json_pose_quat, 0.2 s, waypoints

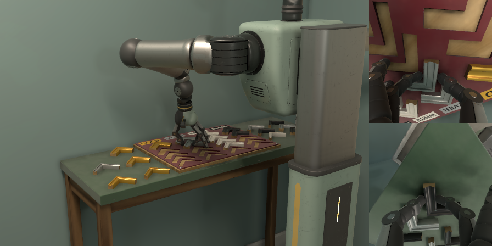R 424 -486 23, 5 9 -99, -70 71 3, 17, tips 0 -18 145, 23 102 130, 0 16 146, -23 102 130. L 514 78 34, 8 -13 -99, 72 69 -3, 27, tips 0 22 144, 23 -80 144, 0 -22 146, -23 -79 144. Base. Camera -981 1088 636, 80 -53 -28, -56 -83 -1
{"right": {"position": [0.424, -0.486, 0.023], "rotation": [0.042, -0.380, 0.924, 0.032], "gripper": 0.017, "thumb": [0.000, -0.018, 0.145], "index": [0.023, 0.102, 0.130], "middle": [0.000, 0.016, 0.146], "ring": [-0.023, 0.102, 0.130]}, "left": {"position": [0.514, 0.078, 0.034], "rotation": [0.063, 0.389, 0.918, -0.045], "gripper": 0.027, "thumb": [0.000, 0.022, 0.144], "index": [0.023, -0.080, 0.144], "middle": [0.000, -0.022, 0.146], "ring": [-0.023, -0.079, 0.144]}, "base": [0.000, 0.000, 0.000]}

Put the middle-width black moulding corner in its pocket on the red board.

{"right": {"position": [0.425, -0.486, 0.041], "rotation": [0.039, -0.375, 0.926, 0.032], "gripper": 0.002, "thumb": [0.000, 0.003, 0.136], "index": [0.023, 0.091, 0.139], "middle": [0.000, -0.014, 0.130], "ring": [-0.023, 0.092, 0.139]}, "left": {"position": [0.521, 0.094, 0.053], "rotation": [0.062, 0.389, 0.918, -0.045], "gripper": 0.036, "thumb": [0.000, 0.028, 0.145], "index": [0.023, -0.101, 0.130], "middle": [0.000, -0.025, 0.147], "ring": [-0.023, -0.099, 0.132]}}
